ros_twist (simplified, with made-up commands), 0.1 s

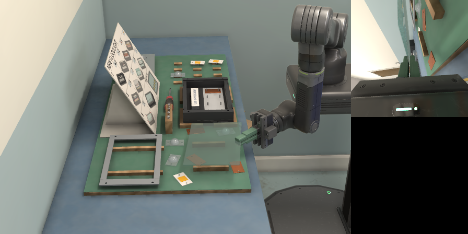R 395 377 77, 79 61 -6, -8 0 -100, 3. Base. Camera 557 1758 932, 2 -87 -49, -100 -1 -3

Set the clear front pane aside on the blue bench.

twist: {linear: {x: -0.059, y: 0.181, z: 0.010}, angular: {x: 0.00, y: -0.20, z: 0.08}}
gripper: {position: 0.000}
cmd_vel: {linear: {x: 0.000, y: 0.000}, angular: {z: 0.00}}
